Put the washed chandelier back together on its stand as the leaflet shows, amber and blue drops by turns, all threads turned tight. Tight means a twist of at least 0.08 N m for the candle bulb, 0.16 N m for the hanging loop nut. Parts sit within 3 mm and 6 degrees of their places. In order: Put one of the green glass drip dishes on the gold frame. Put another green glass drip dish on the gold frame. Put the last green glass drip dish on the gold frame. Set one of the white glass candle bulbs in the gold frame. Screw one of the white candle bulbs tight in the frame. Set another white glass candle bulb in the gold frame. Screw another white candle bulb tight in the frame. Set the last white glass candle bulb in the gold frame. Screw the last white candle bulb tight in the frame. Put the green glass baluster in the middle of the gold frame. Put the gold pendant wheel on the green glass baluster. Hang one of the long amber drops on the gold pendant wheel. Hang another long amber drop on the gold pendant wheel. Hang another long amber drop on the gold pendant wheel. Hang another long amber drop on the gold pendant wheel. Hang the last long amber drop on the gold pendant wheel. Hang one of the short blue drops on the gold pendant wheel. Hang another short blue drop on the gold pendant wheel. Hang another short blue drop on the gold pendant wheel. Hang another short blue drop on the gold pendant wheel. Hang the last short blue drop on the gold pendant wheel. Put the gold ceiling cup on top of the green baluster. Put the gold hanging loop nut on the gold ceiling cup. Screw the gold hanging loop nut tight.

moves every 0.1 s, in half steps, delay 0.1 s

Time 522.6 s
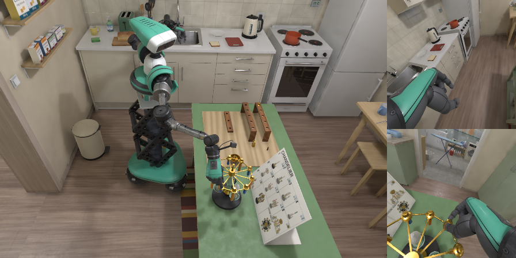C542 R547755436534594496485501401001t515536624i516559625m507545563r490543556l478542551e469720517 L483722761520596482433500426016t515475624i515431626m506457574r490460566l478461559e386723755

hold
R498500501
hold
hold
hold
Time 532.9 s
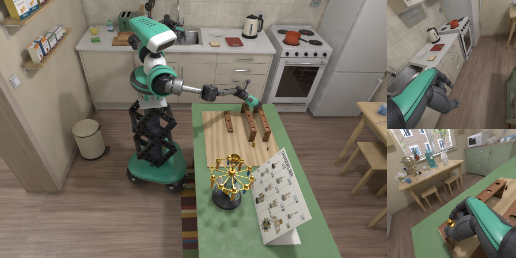C542 R634784645558564549564502423009t515530625i515565626m506543574r490540566l479539559e533726585 L483722761520596482433500426016t515475624i515431626m506457574r490460566l478461559e385723755

Rt499505500i500494500
Rt500505500i501494500
Rt500505500i501494500
Rt500501499i500497499
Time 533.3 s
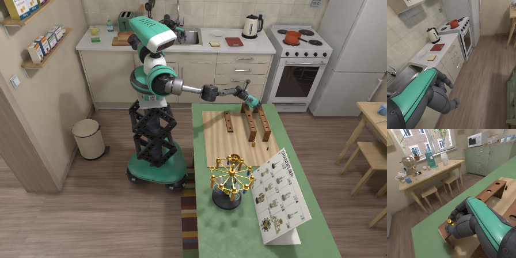C542 R634784645558564549564502423002t515534625i516559626m506543574r490540566l479539559e533726585 L483722761520596482433500426016t515475624i515431626m506457574r490460566l478461559e385723755

Rt500506498i500494498m500500499r500500499
Rt501510496i501490496m500500497r500500497l500500498
Rt501513496i502489496l501500497
Ri502489496m500500497r500500497
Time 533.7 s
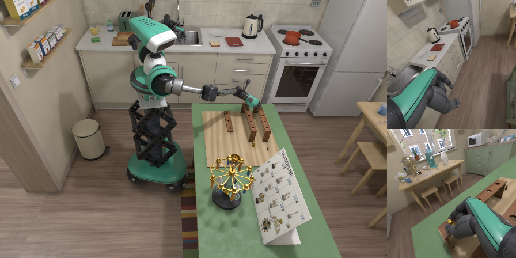C542 R634784645558564549564502423001t515535624i516558626m506543572r490540564l479539558e533726585 L483722761520596482433500426016t515475624i515431626m506457574r490460566l478461559e385723755

Ri502489496m500500497r500500497l501501497
R500492500m500500497
R500480500t502512496m500500497r500500497l500500498
R500466500m500500497r500501497l500500498
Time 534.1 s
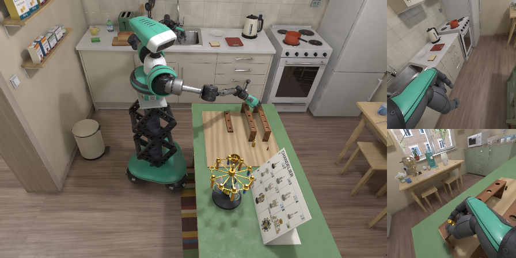C542 R634783645558564549564502423001t515535624i516558625m506544569r490540561l479540555e533725584 L483722761520596482433500426016t515475624i515431626m506457574r490460566l478461559e385723755

R499458498
R499454498m500500497r500501497l500501498
R500450500
R499448498m500500497r500501498l500501498
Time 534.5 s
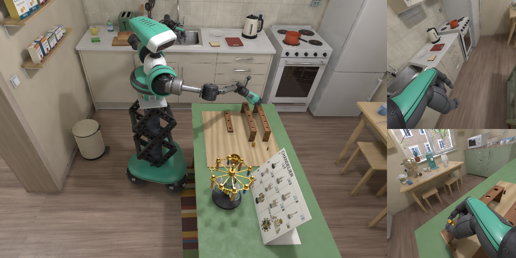C542 R634774645558564550564502423001t515535624i516558625m506544565r490541557l479540552e534721582 L483722761520596482433500426016t515475624i515431626m506457574r490460566l478461559e385723755

R497448492e501470483
R492450484
R483458468m500501499r499502499l500501499
R481470460
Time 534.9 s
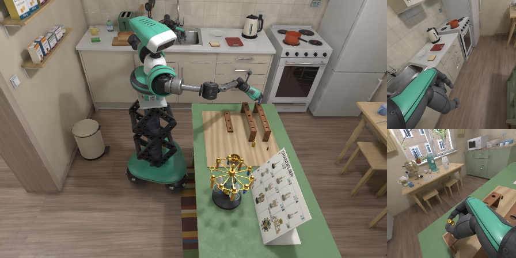C542 R632764642558564549564501423001t515535624i516558625m506544563r490542556l478541551e533716576 L483722761520596482433500426016t515475624i515431626m506457574r490460566l478461559e386723755

R483480463
R487488477
hold
hold
